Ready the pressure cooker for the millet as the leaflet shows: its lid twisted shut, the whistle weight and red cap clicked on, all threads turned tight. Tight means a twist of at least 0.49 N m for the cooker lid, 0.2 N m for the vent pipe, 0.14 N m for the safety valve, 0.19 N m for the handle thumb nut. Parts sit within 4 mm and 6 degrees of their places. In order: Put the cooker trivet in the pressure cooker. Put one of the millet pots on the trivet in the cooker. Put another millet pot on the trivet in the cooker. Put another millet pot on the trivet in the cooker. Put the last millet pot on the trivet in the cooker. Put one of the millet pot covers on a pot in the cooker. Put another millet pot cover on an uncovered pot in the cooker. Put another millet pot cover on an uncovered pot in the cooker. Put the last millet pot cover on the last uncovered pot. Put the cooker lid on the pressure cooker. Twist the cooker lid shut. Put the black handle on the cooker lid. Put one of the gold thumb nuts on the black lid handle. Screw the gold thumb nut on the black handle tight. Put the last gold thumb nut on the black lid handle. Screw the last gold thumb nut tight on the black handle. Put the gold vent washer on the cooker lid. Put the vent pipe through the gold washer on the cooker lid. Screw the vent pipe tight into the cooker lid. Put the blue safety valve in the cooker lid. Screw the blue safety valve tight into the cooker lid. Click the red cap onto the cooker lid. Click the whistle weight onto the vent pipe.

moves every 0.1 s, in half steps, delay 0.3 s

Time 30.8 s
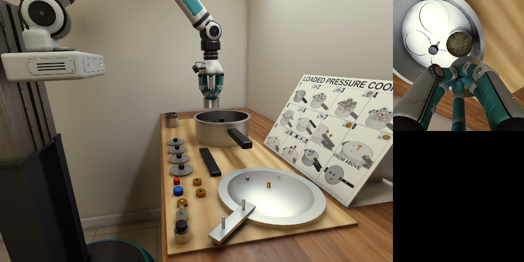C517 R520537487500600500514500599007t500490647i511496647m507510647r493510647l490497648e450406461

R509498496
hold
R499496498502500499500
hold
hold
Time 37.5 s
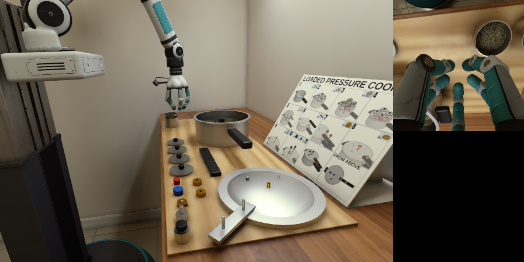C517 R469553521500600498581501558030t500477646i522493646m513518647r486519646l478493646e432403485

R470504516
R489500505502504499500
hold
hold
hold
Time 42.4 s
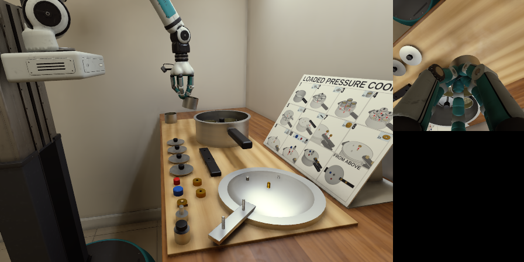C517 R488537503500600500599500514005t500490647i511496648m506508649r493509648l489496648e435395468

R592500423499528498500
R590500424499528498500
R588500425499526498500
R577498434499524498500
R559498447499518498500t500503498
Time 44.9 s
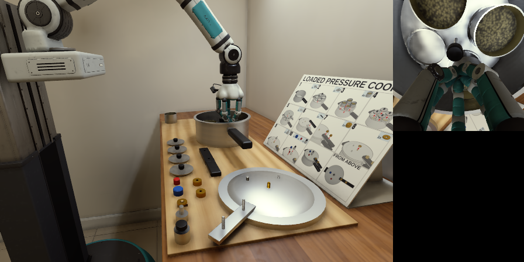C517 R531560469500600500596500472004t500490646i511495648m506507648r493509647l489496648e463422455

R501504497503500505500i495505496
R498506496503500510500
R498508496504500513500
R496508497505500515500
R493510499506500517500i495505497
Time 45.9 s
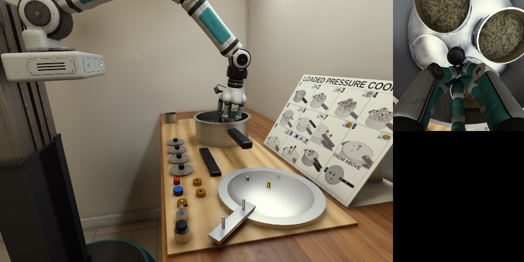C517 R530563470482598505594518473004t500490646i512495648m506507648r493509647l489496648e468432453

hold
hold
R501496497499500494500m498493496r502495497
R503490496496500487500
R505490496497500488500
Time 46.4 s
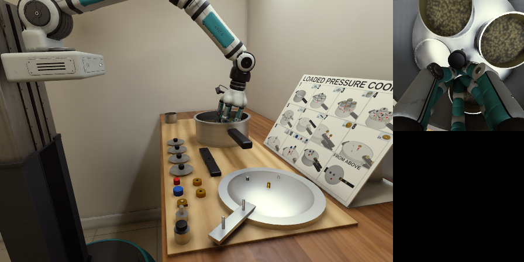C517 R529564470477597507593524473005t500490646i512495648m505508648r493509647l488495648e469434453

R503496496
R499502498503500505500r501495497
R496506500503500510500
R495508498503500510500m498493496
R496506500502500508500
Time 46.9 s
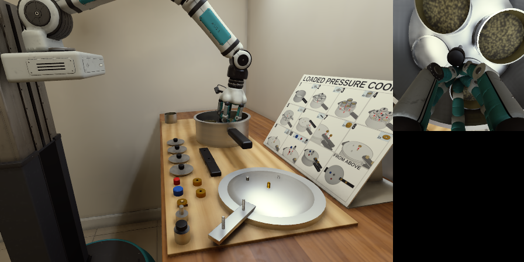C517 R530563470483598505595517473004t500490646i512495648m506507648r493509646l489496648e468432454

hold
hold
hold
Rt500502498i495505497m500494497r501496498l505505496
Rt500498499i500504498m503499498r498499499l501504498
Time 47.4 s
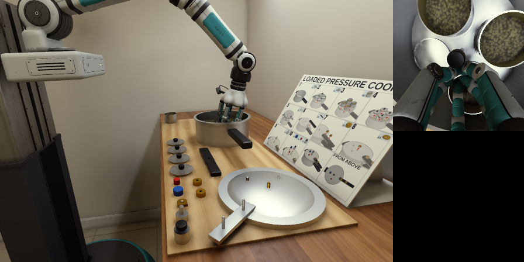C517 R529564470477597506593524473005t500490646i512495648m505508647r492509646l488495648e469435453

Rt500494499i505502499m507503499r496503500l496502498
Rt500494500i506502499m508505500r495504501l495501499
Rm507505500l495501499
Ri503500500m505504501r497503501
R497490499i500499500r500501500
R499476498m500501500l501500500
R501462497501500497500t500501500m498500500
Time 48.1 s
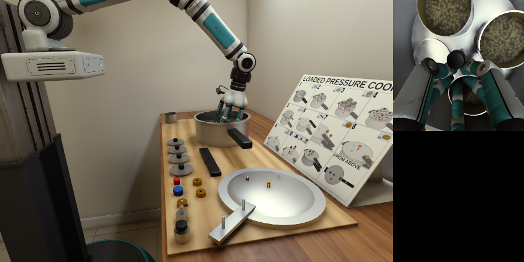C517 R529565470477597506593524473018t500483646i517496647m511513646r488513647l484495647e469435453

R500454496499500494500i499500500m498499500r501499500
R496446497497500490500i499500500m498499500
R496434500495500485500r501499500
R487434511493502481500t500495500i504498500m502504500r498504500l496498500
R472446529493508481500t500493501i505498500m503505500r498506500l494497500
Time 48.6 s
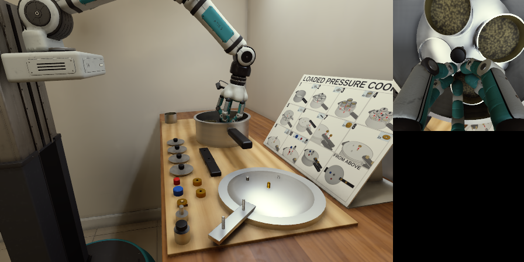C517 R530557470479598506594521473018t500484646i517495647m511514647r489513647l484495646e465427453

R453470554496514487500i505498500
R438492579497518495500
R427508593497522499500t500499500
R421512598497524499500
R420512596499524498500
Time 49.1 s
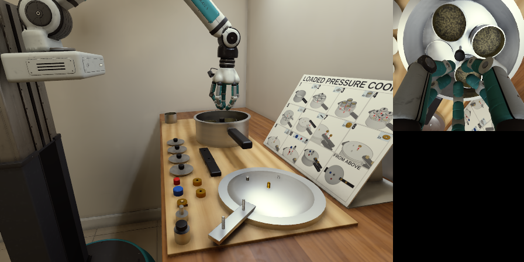C517 R523544478494600502594506465028t500477647i521493647m513518646r487518647l479493646e454411459

R419512594499524498500
R421512593499524498500
R420512596499524498500
R420512596501524497500
R420512596502524499500
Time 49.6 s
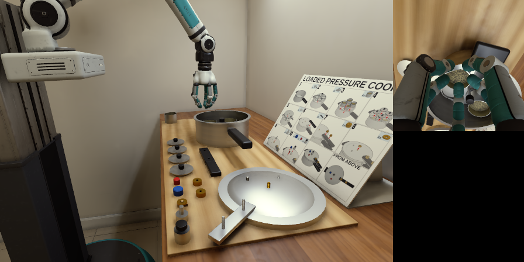C517 R502548505496600500584504445030t500477647i522493647m514518647r487519647l478493646e446407474

R421510595500524500500
R421510595499524498500
R421510595501524497500
R421512595501524497500
R422512593500524500500
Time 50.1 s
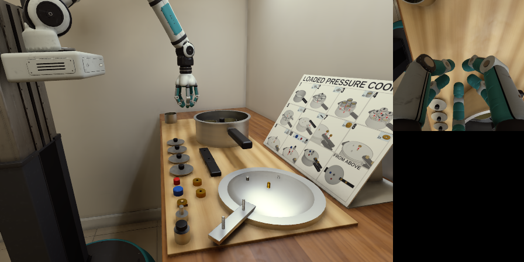C517 R481552531498600500570502428030t500477647i522493647m514518647r487519647l478493646e436409489

R426510591500522500500
R437508577502518499500
R452506556501514497500
R469502533502510499500
R486500513
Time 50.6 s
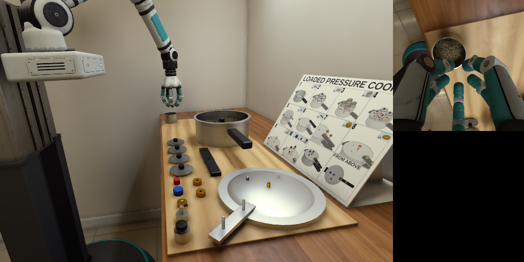C517 R461555556500600499553500415030t500477647i522493647m514518647r487519647l478493646e425414502

hold
R499498498500500500500
hold
hold
hold
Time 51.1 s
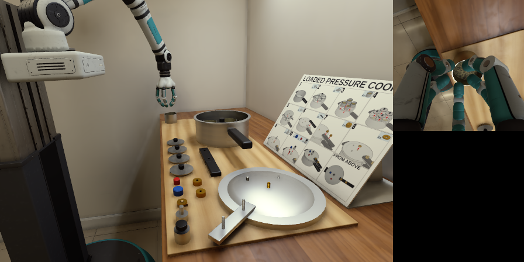C517 R456556563500600500548500412030t500477647i522493647m514518647r487519647l478493646e423416505

R498516496
R498536496
R499546498
R497542499
R496532497
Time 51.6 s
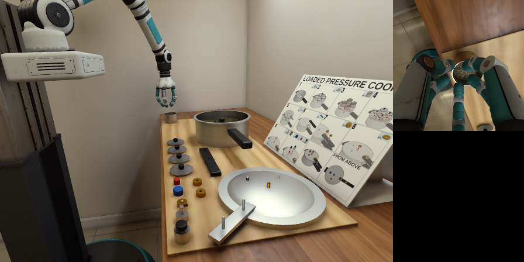C517 R456559563500600500548500412030t500477647i522493647m514518647r487519647l478493646e424419506

R499522498t500502500i498500500m499499500r501498500l501501500
R499512498t500505500i495501500m497496500r503496500l504502500
Rt500505500r503496500
Rt500505500i495502500m497496500r503495500l505501500
Rt500505500i495502500m497496500r503495500l505501500
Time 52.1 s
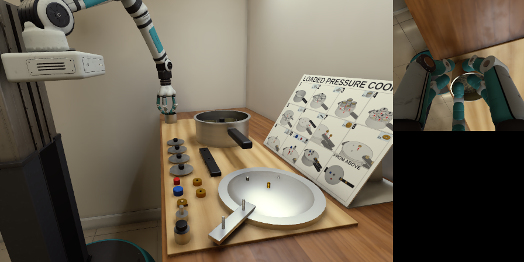C517 R456568563500600500548500412028t500478647i521493647m513518647r487518647l478493647e425424509

Rt500505500i495502500m497496500r503495500l505501500
Rt500505500i494502500m497496500r503495500l505502500
Rt500505500i494502500m496496500r504495500l505502500
Rt500505500i498501500m496495500r504495500l505502500
Rt500506500i500500499m496495500r501499499l506502500
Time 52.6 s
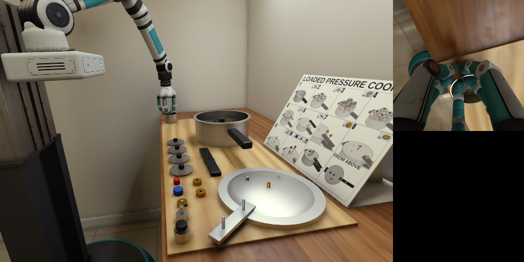C517 R456568563500600500548500412012t500486647i514495647m509512647r492511647l486495647e425424509

Rt500506499m499498499l501500499
Rt500503498i495502498m497496497r503495497l504501498
Rt500504497i491503496m495493495r506492496l507502496
hold
R498486496
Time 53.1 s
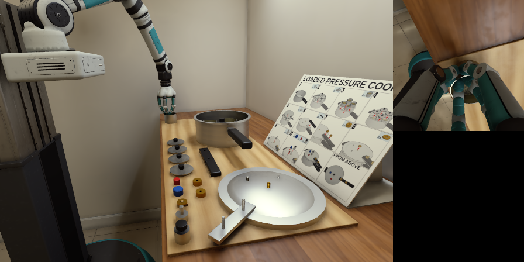C517 R456568563500600500548500412006t500491648i513496647m507510648r493510648l488496648e425424509

R498462496
R506442488500502500500
R518436469500508500500
R533442444500514500500
R549450421500518500500
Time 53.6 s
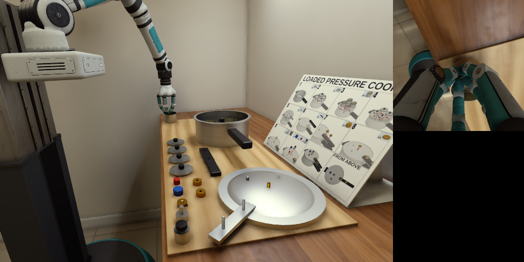C517 R456564563500600500548500412005t500491647i511496648m507509648r494509648l489496648e424419506

R558456408500522500500
R561458404500522500500
R560458407500522500500i493503497
R558458408497522499500
R559458405497522499500
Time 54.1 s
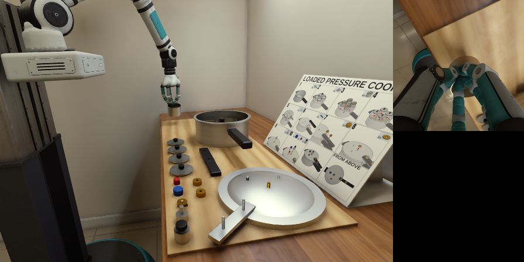C517 R469549543500600501532501405005t500491647i511496647m507509648r494509648l489496648e429407492

R559458405499524498500i494503496r504493496l506503496
R560462403500524500500
R560470403498524501500m496494496
R562480402498522501500
R564488403499524498500
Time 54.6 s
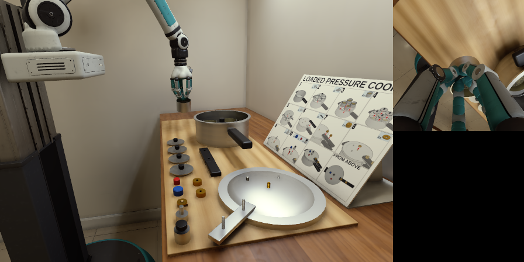C517 R484540520500600501513501401005t500491647i511496648m507509648r494509648l489496648e434398477

R563494401499524498500l505503497
R563498399499524498500
R561500400498524501500
R562500402498524501500
R556500413499520498500
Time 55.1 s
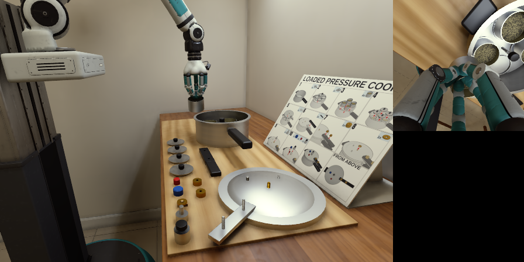C517 R501537494500600501491501400005t500491647i511496647m507509648r494509648l489496647e441398464

R541500432499516498500i495504497
R525498455499510498500
R512498479
R503498492
hold
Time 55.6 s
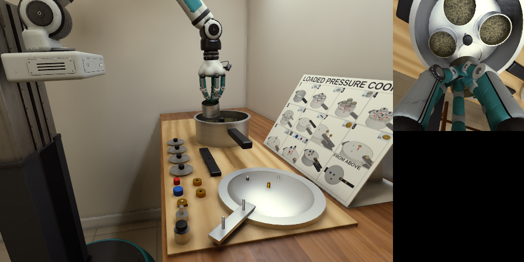C517 R515537473500600501473500404005t500491647i511496647m507509648r494509648l488496647e447401455

hold
R497496499500502500500
hold
hold
R497518495
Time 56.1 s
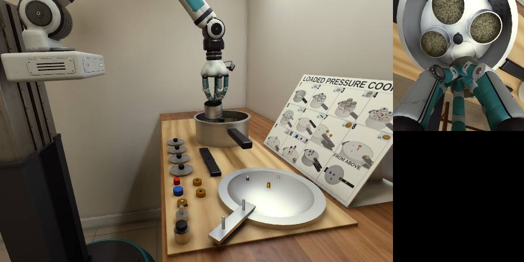C517 R517537471500600500472500404005t500491647i512496647m507509648r494509648l488496647e447401454

R497542493t500503498
R497562493
R500570496l504503497
R498564496t500503498
R496550497
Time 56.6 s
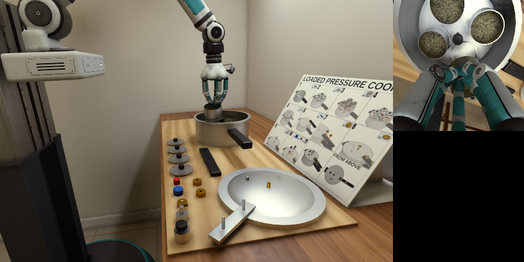C517 R516545470500600500472500404005t500491647i512496647m507509648r494509648l488496647e451405455

R496538497
R496532497t500503498m496494496
R499518498
hold
Rr503493496
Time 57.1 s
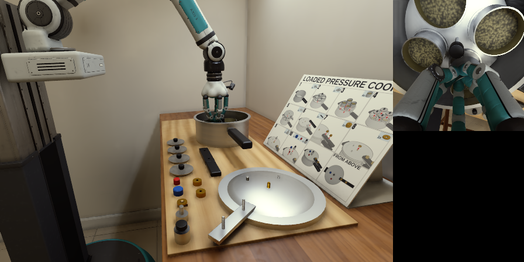C517 R516558470500600500472500404004t500491647i511496647m507509648r494508648l488496647e458414456

Ri496504497l504504497
R498498496
hold
hold
hold
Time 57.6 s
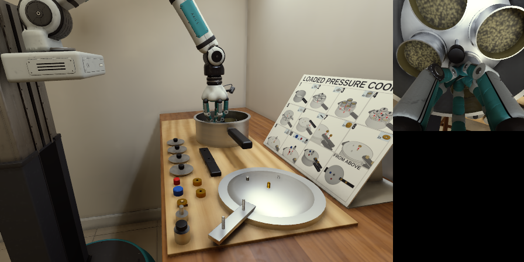C517 R516560470500600500472500404005t500491646i512496647m507509648r494508648l488496647e458415456

hold
R498500496502500499500
R497502495506500499500
R496504495510498497500
R496506497513498496500
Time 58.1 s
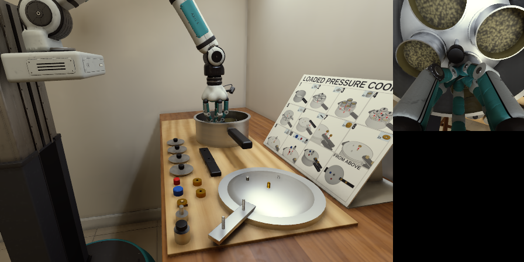C517 R516560470501600501472501404005t500491646i512496647m507509648r494508648l488496647e458415456

R497506499518500496500
R500508500518500496500
R500508500517500494500r503494496
R499510503515500495500
R499508503513500496500
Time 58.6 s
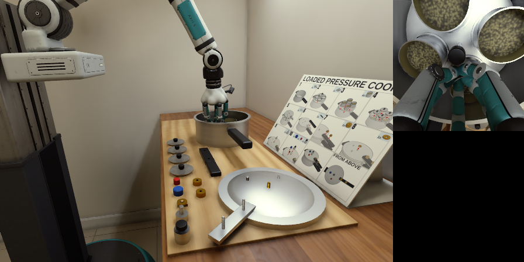C517 R517563471504599515473515405004t500491646i512496647m507508647r494508648l488496647e459415452

R501506502510500497500
Rm497494496
hold
R497498499502500499500
hold
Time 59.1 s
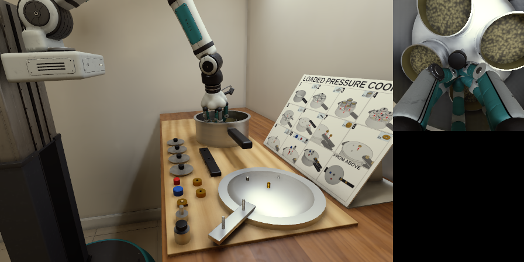C517 R517564472507597523473524407004t500491646i512496647m507509647r494508647l488496647e460416450

hold
Rt500502498
hold
hold
R498498501m497494497
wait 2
Rr502493497
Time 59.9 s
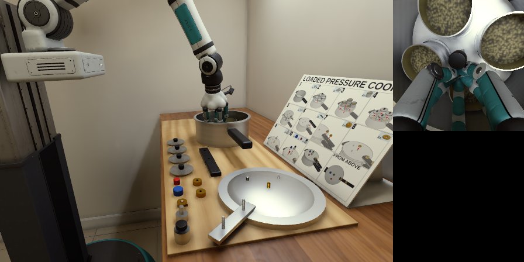C517 R517564472507597523473524407005t500490646i512496647m507509647r494508647l488496647e460416450

Rm498494497
hold
hold
Rr502494496
hold
hold
Rl505504498
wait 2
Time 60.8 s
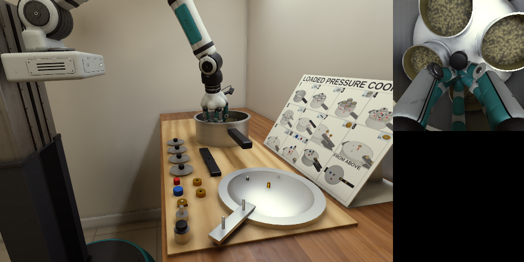C517 R517564472507597523473524407005t500490646i512496647m507509647r494508647l488496647e460416450

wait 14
Rl504504497
Rt500500499i499503498m500497498r499497498l501503498
Rt500495500i504502499m503502499r496502499l497501499
Rt500493501i506501500m505504500r494504500l494500500
Rt500494501i506501500m505504500r494505500
Ri504500500m503504500r496504500
R499494498t500499500i501499500r499502500
R498482496i499499500m500501500l500499500
R497468495m499500500r501500500l501500500
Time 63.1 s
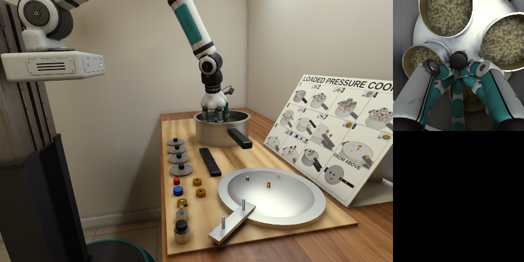C517 R517564472507597524473525407018t500483647i518496647m511513647r489513646l483496647e460416450

R497458495496500500500t500501500m499499500r501499500
R498450496490500503500i499500500r501499500l501500500
R498440501485500505500i499500500m499499500
R491436500481498507500t500497500i502499500m501503500r499503500l497499500
R470444497480494505500t500493500i505497500m503506500r497506500l494498500
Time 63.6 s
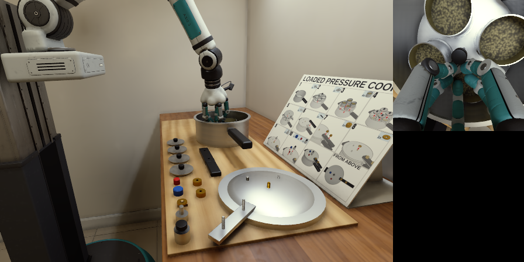C517 R517557472507597521473523406018t500483646i517495647m511514647r489513646l483495647e456410450

R441462493482490504500t500492500i507497500m504507500r496507500l493497500
R410488488487484502500
R387508486492480502500
R379522485494478501500
R385534486495480503500
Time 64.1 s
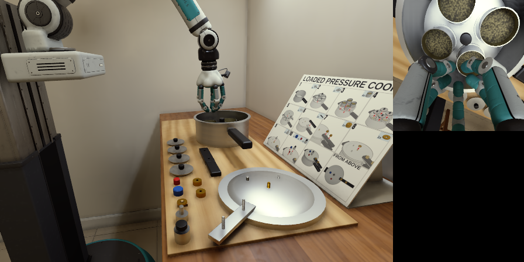C517 R508545471502600506478506403029t500477646i521493646m513518646r487518646l479493647e446399453

R403558487495482503500
R426572489496486502500
R452568492498492501500
R475550494498496501500
R489528496
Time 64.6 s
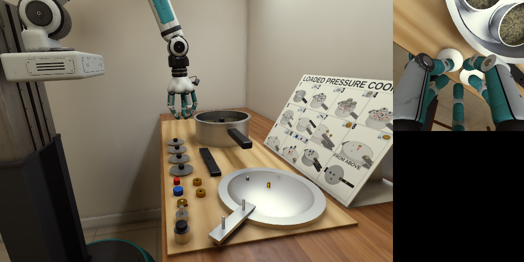C517 R480555467501600501495501400033t500475646i523492647m514520647r485520646l477492647e444399457

hold
hold
R499498498
hold
R499506498t500502500i498501500m499498500r501498500l503501500
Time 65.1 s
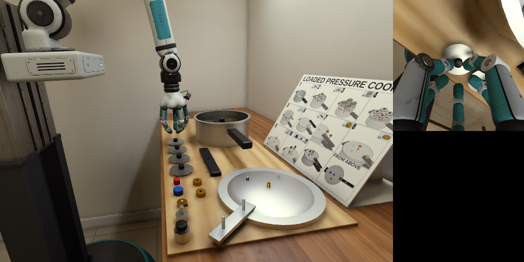C517 R475565467500600500498500400033t500475646i523492647m514520647r485520646l477492647e449404459

R499530498t500501499i498501499m499498499r501499499l502501499
R499548498t500504498i493502497m496494497r504495497l507502497
R498546496t500501500i498500500m499499500r501499500l502501500
R499532498t500503501i497501501m498498501r502498501l503501501
R496516497i498501502m499499502l502501502
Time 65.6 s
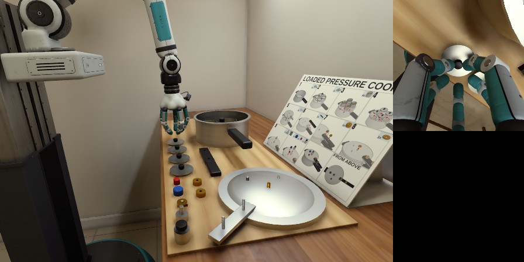C517 R475569467500600500498500400031t500477646i522493646m514519646r486519646l478493646e453409460

Rt500504501i496501501m498497501r502497501l504501501
R499498498t500505500i495502500m497496500r503496500l506502500
Rt500505500i494502500m497495500r503496500l506502500
Rt500505500i494502500m497495500r503496500l506502500
Rt500505500i499500499m497495500r503496500l501500499
